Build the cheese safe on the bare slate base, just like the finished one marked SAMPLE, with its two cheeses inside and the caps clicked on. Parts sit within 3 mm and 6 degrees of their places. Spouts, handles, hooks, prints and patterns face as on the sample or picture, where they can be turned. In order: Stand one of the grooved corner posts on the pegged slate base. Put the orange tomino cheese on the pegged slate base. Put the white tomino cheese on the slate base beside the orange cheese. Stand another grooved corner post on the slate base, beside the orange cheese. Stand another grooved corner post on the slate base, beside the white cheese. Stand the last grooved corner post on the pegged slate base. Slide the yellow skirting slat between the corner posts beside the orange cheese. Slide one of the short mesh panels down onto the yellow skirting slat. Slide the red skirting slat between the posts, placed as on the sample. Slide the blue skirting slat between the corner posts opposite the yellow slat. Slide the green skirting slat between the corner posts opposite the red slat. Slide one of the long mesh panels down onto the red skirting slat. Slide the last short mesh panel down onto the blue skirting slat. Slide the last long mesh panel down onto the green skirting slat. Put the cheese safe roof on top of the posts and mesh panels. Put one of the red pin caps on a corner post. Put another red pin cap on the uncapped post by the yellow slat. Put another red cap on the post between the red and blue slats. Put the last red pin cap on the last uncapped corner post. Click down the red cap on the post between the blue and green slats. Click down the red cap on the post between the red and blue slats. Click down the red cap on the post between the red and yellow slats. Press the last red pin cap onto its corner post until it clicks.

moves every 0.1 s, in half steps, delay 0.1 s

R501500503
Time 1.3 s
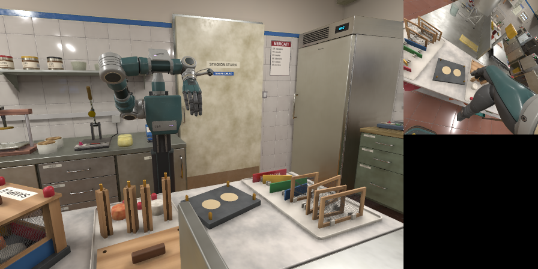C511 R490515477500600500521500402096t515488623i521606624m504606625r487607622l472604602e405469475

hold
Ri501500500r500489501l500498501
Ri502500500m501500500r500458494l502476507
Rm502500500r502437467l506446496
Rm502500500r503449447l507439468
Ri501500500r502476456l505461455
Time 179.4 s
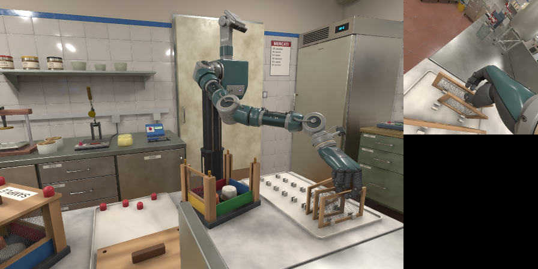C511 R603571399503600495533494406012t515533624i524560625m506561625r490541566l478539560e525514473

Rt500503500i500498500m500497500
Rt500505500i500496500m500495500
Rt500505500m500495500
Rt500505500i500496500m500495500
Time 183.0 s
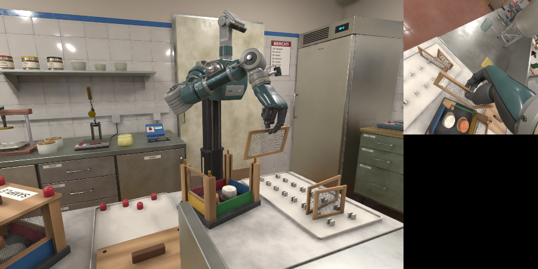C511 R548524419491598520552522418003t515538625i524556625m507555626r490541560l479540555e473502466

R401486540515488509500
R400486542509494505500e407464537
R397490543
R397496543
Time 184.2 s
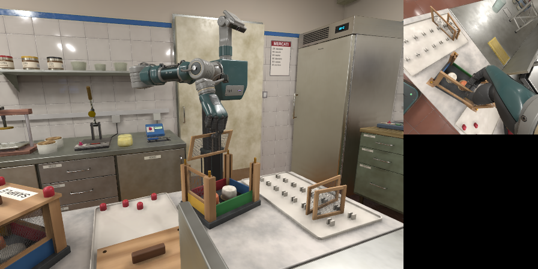C511 R506531435483594528557533425003t515538625i524556625m507555626r490541560l479540555e432477488

hold
hold
hold
hold
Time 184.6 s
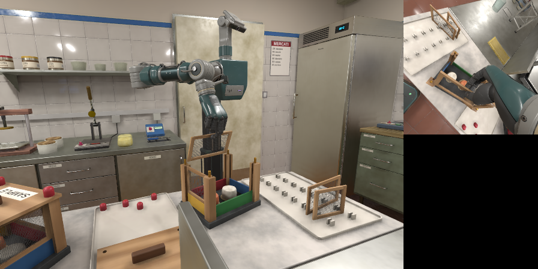C511 R506532436483594528557533425003t515538625i524556625m507555626r490541560l479540555e432477488

hold
R502498501
hold
hold
hold
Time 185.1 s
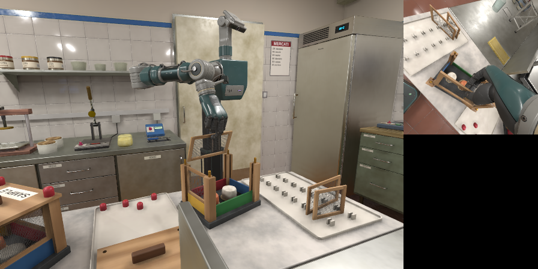C511 R506532435483594528557533425003t515538625i524556625m507555626r490541560l479540555e432478488

hold
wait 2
R502500504502498501500
R502502504505498503500
R503504502
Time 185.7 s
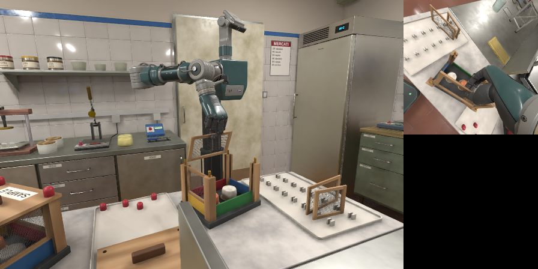C511 R506532435482594528557533425003t515538625i524556625m507555626r490541560l479540555e433478487

R502504504503500502500
hold
hold
hold
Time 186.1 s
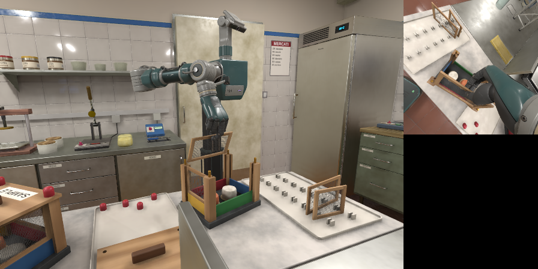C511 R506533436481593531557536426003t515538625i524556625m507555626r490541560l479540555e434481486

R501500503502500501500
R502504501
R503504502502500501500
R503504502
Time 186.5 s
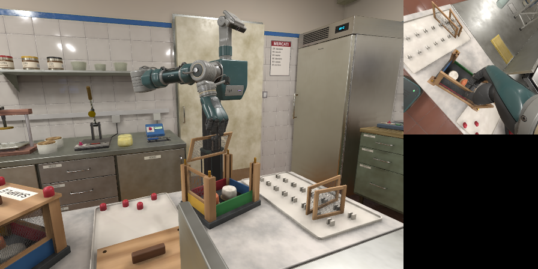C511 R506533435480593532557537427003t515538625i524556625m507555626r490541560l479540555e434481486

R503504499
R501504498498500499500
R494500510486500492500
R484496523474500484500
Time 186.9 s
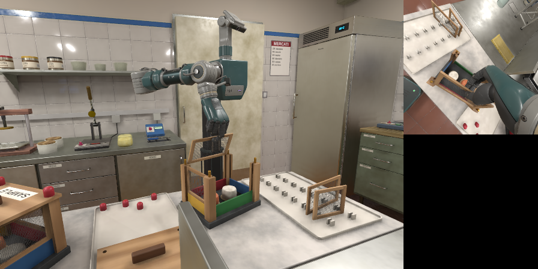C511 R507534435481593532557537427003t515538625i524556625m507555626r490541560l479540555e435483486

R479494534467500480500
R481496535470500480500
R490496524483500485500
hold
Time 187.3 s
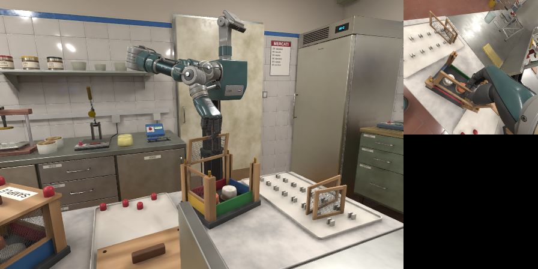C511 R503534439493599512560514421003t515538625i524556625m507555626r490541560l479540555e428454496

hold
R502502501500500500500
R501500505
hold
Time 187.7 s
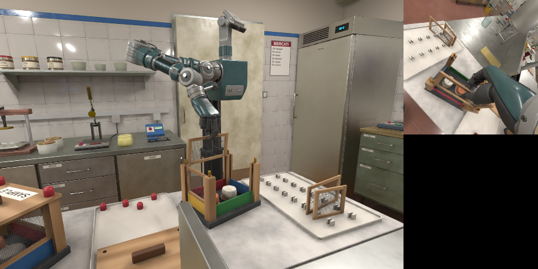C511 R503534440496599510560511421003t515538625i524556625m507555626r490541560l479540555e428451498

Rt501507498i500497499
R499502506495500497500t501512496i499495498m499494497r499500499l500501498
R497506510490500494500t501513495i499494498r499501497
R493508515486500492500m499493497l500501498
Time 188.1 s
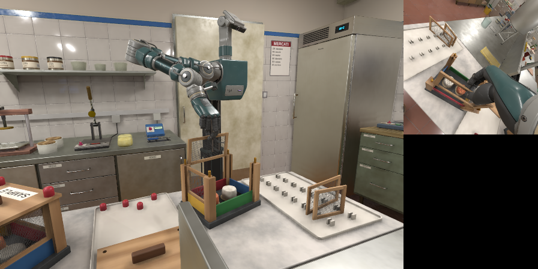C511 R503535440496600509561509421002t515539625i524556625m506555626r490541560l479540555e428450498

R493510515486500492500r500501497l500501498
R497516512492500493500r500501498l500501498
R499524509
R500538504498500499500
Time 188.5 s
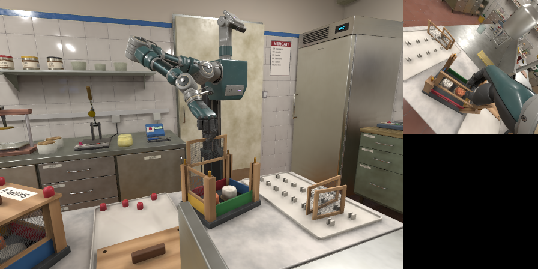C511 R502537442502600501561499421001t515539624i524555625m506555625r490542557l478542552e427447501

R501548503
R501552503
R502550504
R502548504
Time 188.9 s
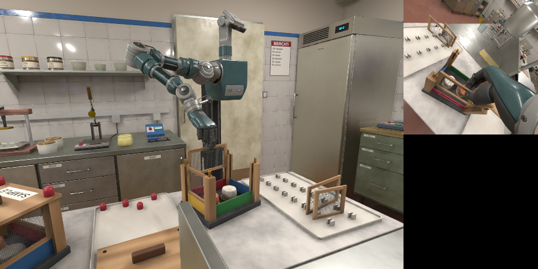C511 R501547442503600500561498421001t515539624i524555625m506555625r490543556l478542551e426454499

R501544503
R501532503
R501518503
R502506504
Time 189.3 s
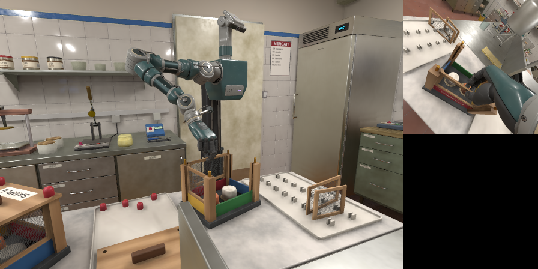C511 R502556442503600500561498421001t515539624i524555625m506555625r490543556l478542551e427461496

hold
hold
R501500503t501506498i499497499m500497499
R501502503t500499500i500499500m500499500
Ri500501500m500501500
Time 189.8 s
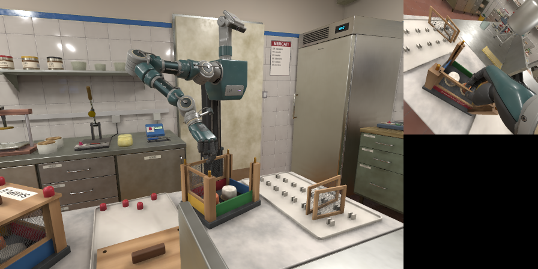C511 R502557442503600500561498421002t515538624i524555625m506555625r490543556l478542551e427462496

Rt500499500i500502500m500502500
Rt500499500i500503500m500503500
Rt500498500i500503500m500503500
Rt500496500i500504500m500505500r500499502l501498502
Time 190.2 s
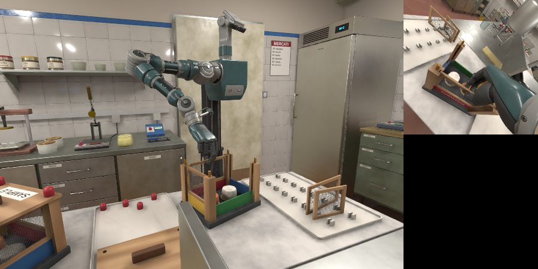C511 R502558442503600500561498421006t515536625i524557625m506557626r490543556l478542551e427462495

Rr500497504l500499503
Rr500498506l501498505
R500496504i500501500r500499503l500499504
R500482504t500499500i500501500m500501500r500500502
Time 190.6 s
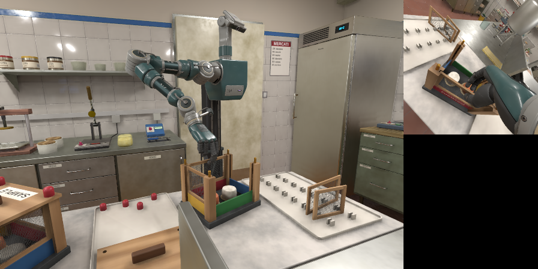C511 R502557442503600500561498421014t515532625i524561625m506561626r490540560l478540554e427462495

R505466503i500501500r500500502l500500502
R521458496
R539458489500502500500r500500502l501500502
R567464478500506500500r500500502
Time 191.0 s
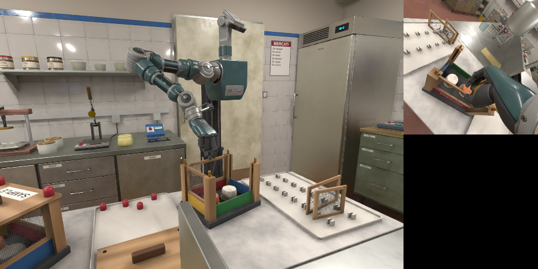C511 R503552442503600500561498421015t515532625i524562625m506562626r490540563l478540558e427459496

R589474469500508500500r500500502
R599482464498510499500
R604490463497512501500r500500501
R606494464497512501500
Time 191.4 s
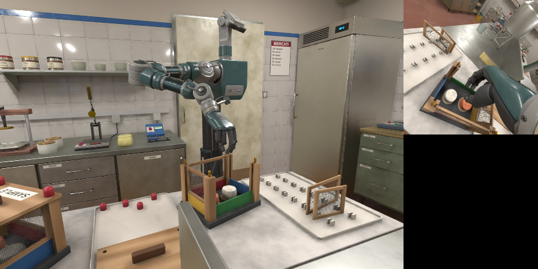C511 R520546435503600500556498417016t515532625i524562625m506562626r490540565l479540559e431476489

R606496464497512501500
R603498464497512501500e596580450
R603502464496512500500
R603502464496512500500
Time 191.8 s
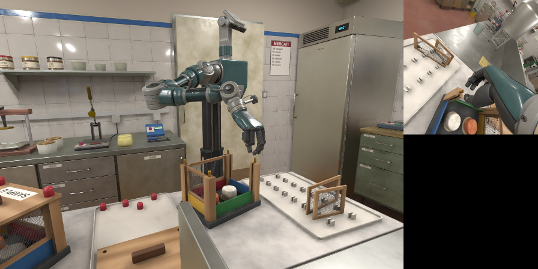C511 R543545427503600499549498413016t515532625i524562625m506562626r490540566l479540559e451499477

R602506466498512499500
R602508466498512499500
R601512465497512501500
R601516465496512500500
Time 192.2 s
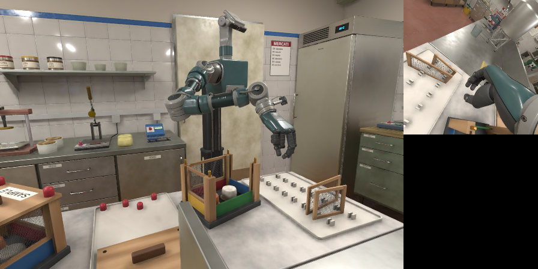C511 R565546418503600498541497409016t515532625i524562625m506562626r490540566l479540559e475510470

R601524465496512500500e612508488
R595536466496510500500
R586544470496510500500
R565554478498508499500
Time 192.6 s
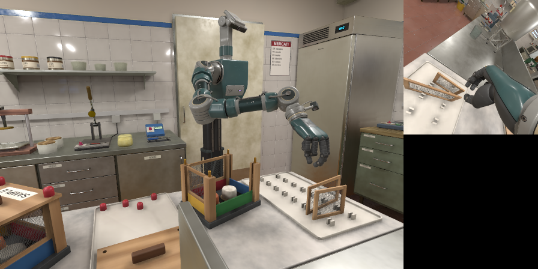C511 R587552410502600496533495406016t515532625i524562625m506562626r490540566l479540559e500512467

R541558487498506499500
R516548493
R503534499
R499516502
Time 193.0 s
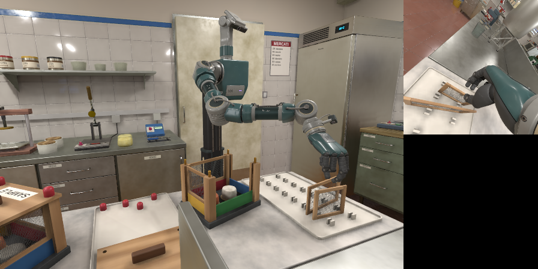C511 R597563406502600495528495404016t515532625i524562625m506562626r490540566l479540559e513514470

R498506503
hold
hold
R499506502
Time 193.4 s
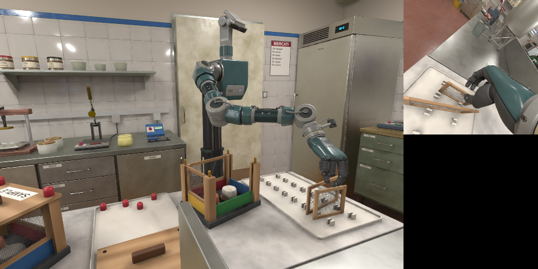C511 R597565406502600495528494404016t515532625i524562625m506562626r490540566l479540559e513515471

R500514500498500499500
R500520500
R499522502
R500518504
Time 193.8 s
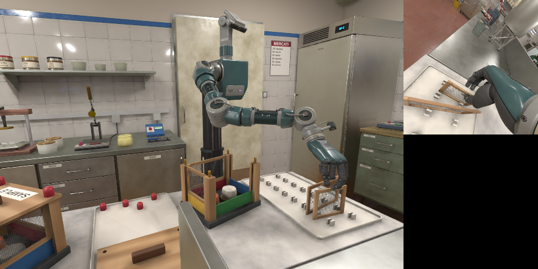C511 R597568406503600494528494404016t515532625i524562625m506562626r490540566l479540559e514516471

R501512505
R502506504
R501502503
hold
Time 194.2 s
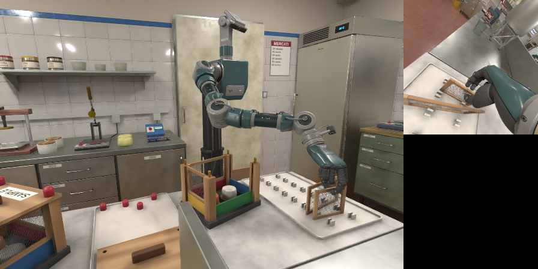C511 R597571406503600494528494404016t515532625i524562625m506562626r490540566l479540559e514517472

Rt500504500i500497500m500496500
Rt500506500i500495500m500494500
Rt500506500i500495500
Rt500506500i500495500m500494500
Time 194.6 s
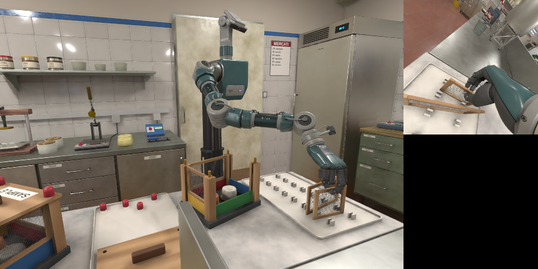C511 R597571406503600494528494404008t515536625i524559625m506558626r490540566l479540559e514517472

Rt500506500i500495500m500494500
Rt500501499i500494500m500499499
Rt501506498i499498499m500498498
Rt501508497m500497498r500500498l500500499
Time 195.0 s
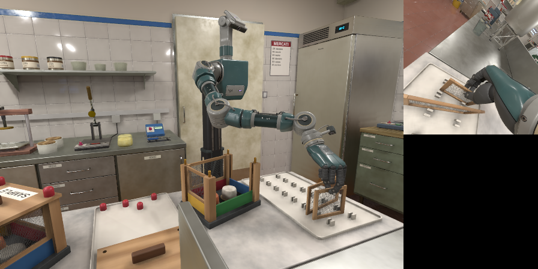C511 R597571406503600494528494404003t515537625i525554626m506555626r490540566l479540559e514517472

R501496503r500500497l500500498
R500484504
R500470504i499497499r500500497l500500498
R501456503
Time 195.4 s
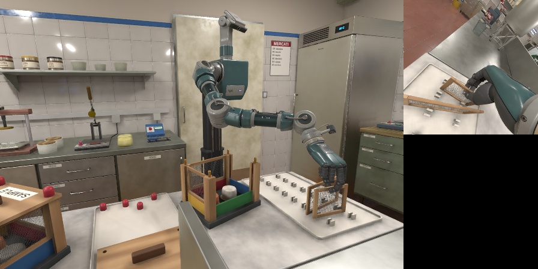C511 R597569406503600494528494404002t515539625i524556626m506555626r490540563l478540557e514517472

R501452503e495478485
R501460503r500501499l501500499
R501474503
R502486504
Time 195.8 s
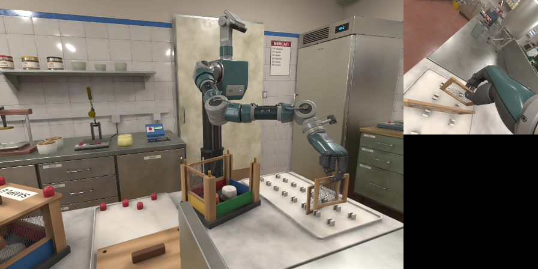C511 R597561406503600494528494404002t515539625i523556626m506555626r490541561l479540556e512514469

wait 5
R500498504
hold
hold
hold
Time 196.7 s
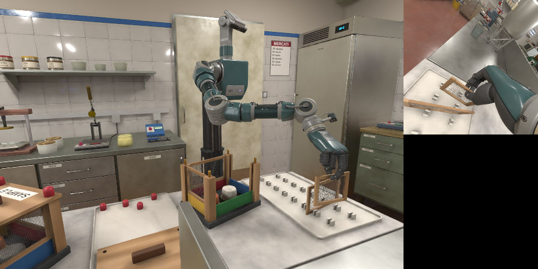C511 R597560406503600494528494404002t515539625i523556626m506555626r490541561l479540556e512513469

R498482503500498500500t500506499i500497499
R498462503500494500500
R498442503502486501500
R496434507506478501500
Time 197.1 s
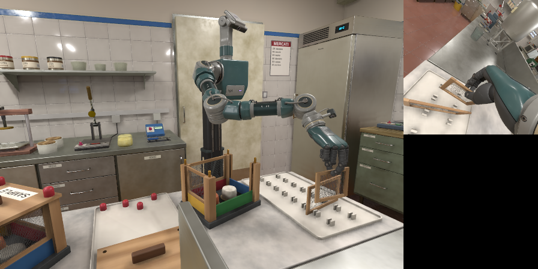C511 R597555406503600494532494405002t515538625i524556626m506555626r490541561l479540556e511512468

R493432508508468502500
R490436508507464504500
R489438510505462503500
R486440512507462504500
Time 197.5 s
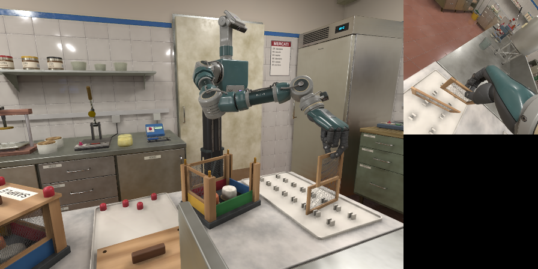C511 R595541407501600499553499415002t515539625i524556626m506555626r490541561l479540556e507506465

R482442517507462504500
R479444520507462504500
R473448521506462506500
R470452526506462506500
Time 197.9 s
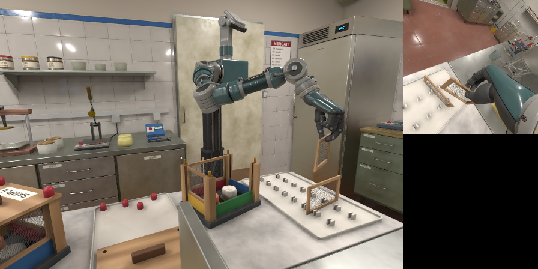C511 R590529410498600504575504434002t515539625i524556626m506555626r490541561l479540556e502501462

R466458529506462506500
R462462531506462506500e471478494
R459470533503464507500
R455476536503464507500
